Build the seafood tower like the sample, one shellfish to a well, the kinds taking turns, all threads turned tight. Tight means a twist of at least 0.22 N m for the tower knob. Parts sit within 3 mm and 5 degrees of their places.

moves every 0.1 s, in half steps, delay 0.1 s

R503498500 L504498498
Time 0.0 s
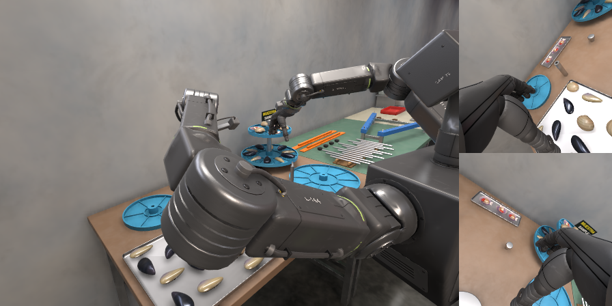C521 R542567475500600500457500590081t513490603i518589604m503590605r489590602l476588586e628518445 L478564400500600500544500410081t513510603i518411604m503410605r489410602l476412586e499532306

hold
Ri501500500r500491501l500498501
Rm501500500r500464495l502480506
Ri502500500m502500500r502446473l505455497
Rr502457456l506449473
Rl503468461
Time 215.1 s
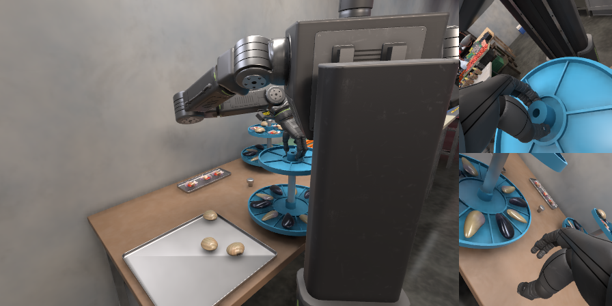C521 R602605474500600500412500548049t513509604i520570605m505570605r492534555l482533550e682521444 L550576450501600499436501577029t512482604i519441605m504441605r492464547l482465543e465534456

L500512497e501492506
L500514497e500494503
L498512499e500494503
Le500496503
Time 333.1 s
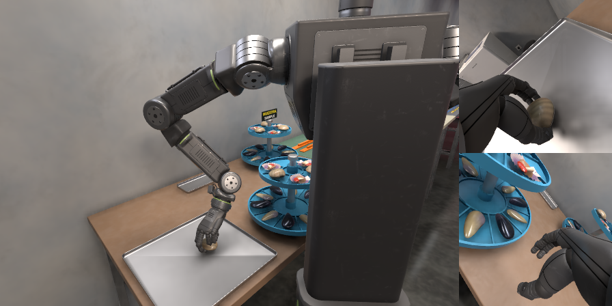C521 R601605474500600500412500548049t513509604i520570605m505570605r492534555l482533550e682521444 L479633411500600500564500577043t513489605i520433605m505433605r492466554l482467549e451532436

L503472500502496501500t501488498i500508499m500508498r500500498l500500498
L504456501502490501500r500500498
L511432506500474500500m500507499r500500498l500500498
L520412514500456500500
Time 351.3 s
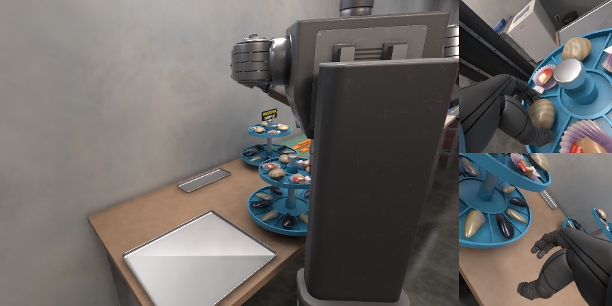C521 R602605474500600500412500548049t513509604i520570605m505570605r492534555l482533550e682521444 L566587443500600500530500595047t513492605i520434606m505432605r492466555l482467550e514510485

L497496497r500500497
Li499503500m500504500l501500498
Lr500500498
Lr500500498l500500498
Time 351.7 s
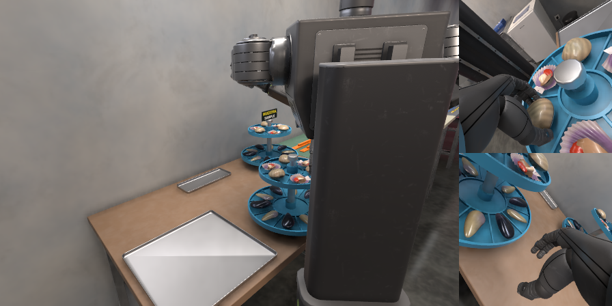C521 R602605474500600500412500548049t513509604i520570605m505570605r492534555l482533550e682521444 L566587443500600500530500595045t513491604i520434605m505433605r492466553l483467548e514510485

hold
hold
L498500499500512500500
L500500500500522500500
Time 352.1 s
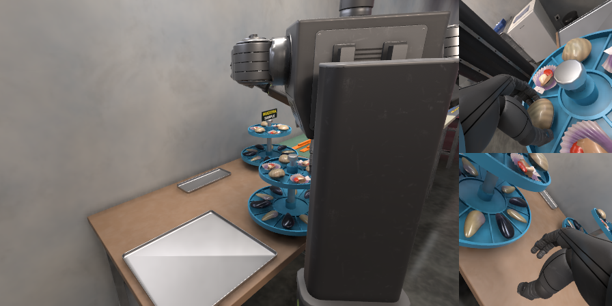C521 R602605474500600500412500548049t513509604i520570605m505570605r492534555l482533550e682521444 L566587443500600500530500595044t513491604i520434605m505434606r492467551l482467546e514510485

L500500500500522500500
Lt500495500i500502500m500503499r500499499l500499500
Lt500498500i500501500m500501500
L497500497t500501500i500499500m500499500r500501500l500501500
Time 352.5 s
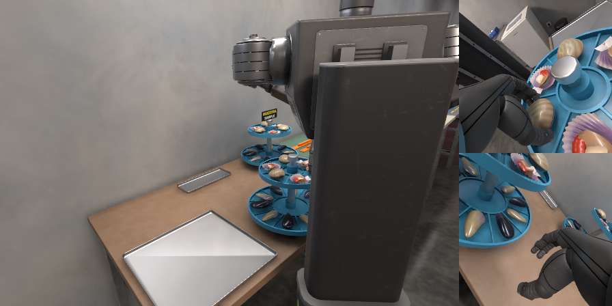C521 R602605474500600500412500548049t513509604i520570605m505570605r492534555l482533550e682521444 L567587443500600500540500592045t513491604i520434605m505434606r492466550l482467546e517510485

Lt500501500m500498500r500501501l500501500
Lt500502500i500498500m500498500
Lt500502500i500497500m500497500
Lt500505500i500494500m500494500l500500501
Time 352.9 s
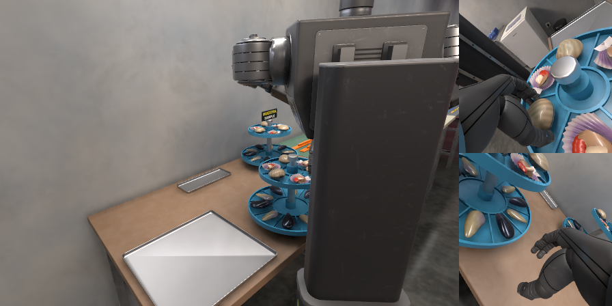C521 R602605474500600500412500548049t513509604i520570605m505570605r492534555l482533550e682521444 L566587443500600500540500592048t513493604i520432605m505431606r492467551l482467546e517510485

Lt500503500i500494500r500500502l500500502
Lr500499503
Ll500499502
Lt500499500r500500503l500500502
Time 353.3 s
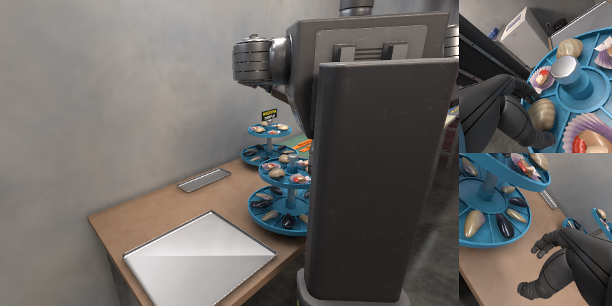C521 R602605474500600500412500548049t513509604i520570605m505570605r492534555l482533550e682521444 L566587443500600500540500592057t513496604i520426605m505426606r492466553l482467547e517510485

L497496497l501500502
L498490499r500500501
L498476499
L497458503
L500436510500494500500e485460503
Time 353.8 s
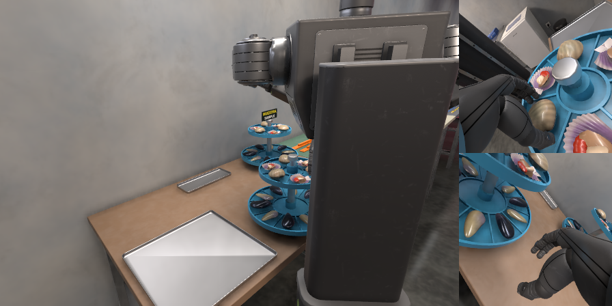C521 R602605474500600500412500548049t513509604i520570605m505570605r492534555l482533550e682521444 L566586443500600500540500592057t513495604i520426605m505426606r492466555l482467550e517509485

L500416518500490500500e473444504
L501398527500486500500e470420502
L500388531500484500500e475406495
L502390533500484500500e475406493
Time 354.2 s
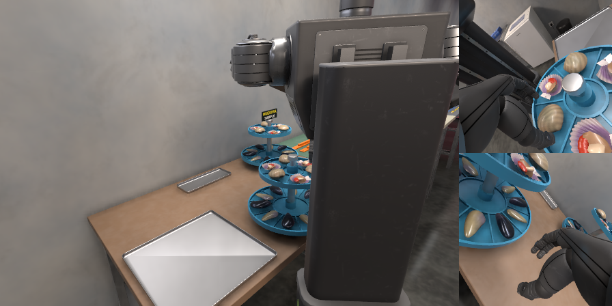C521 R602605474500600500412500548049t513509604i520570605m505570605r492534555l482533550e682521444 L567574446500600500537500593057t513495604i520426605m505426606r492466555l482467550e513502485

L502402530500486500500e482406488
L501420524500490500500e485426487
L500440518500492500500e489444488
L500462510e492472494
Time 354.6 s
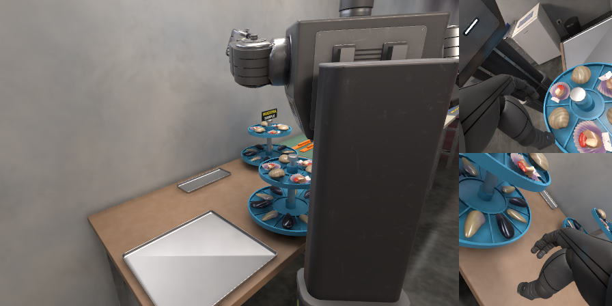C521 R602605474500600500412500548049t513509604i520570605m505570605r492534555l482533550e682521444 L567559451500600500529500596057t513495604i520426605m505426606r492466555l482467550e510487484

hold
hold
hold
L498498499
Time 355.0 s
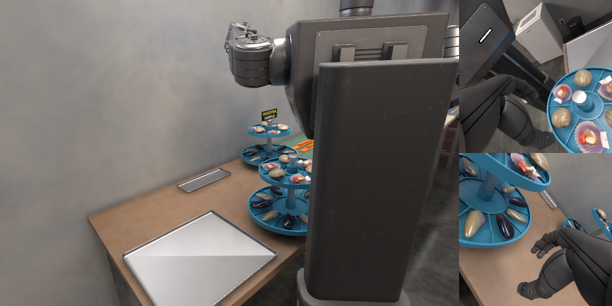C521 R602605474500600500412500548049t513509604i520570605m505570605r492534555l482533550e682521444 L567554452500600500527500596057t513495604i520426605m505426606r492466555l482467550e509483483

hold
hold
hold
hold
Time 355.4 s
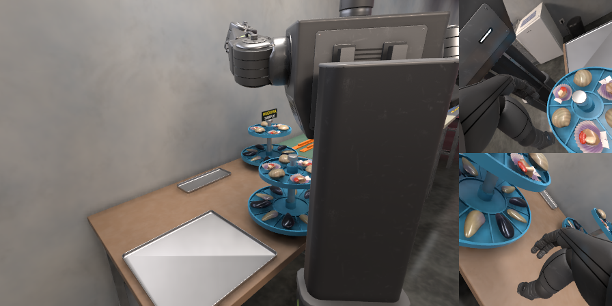C521 R602605474500600500412500548049t513509604i520570605m505570605r492534555l482533550e682521444 L568554452500600500527500596057t513495604i520426605m505426606r492466555l482467550e509483483

hold
hold
hold
hold
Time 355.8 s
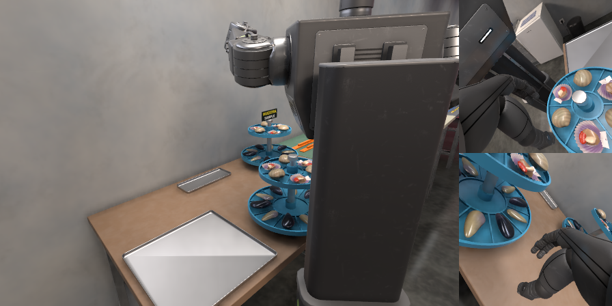C521 R602605474500600500412500548049t513509604i520570605m505570605r492534555l482533550e682521444 L568554452500600500527500596057t513495604i520426605m505426606r492466555l482467550e509483483

done
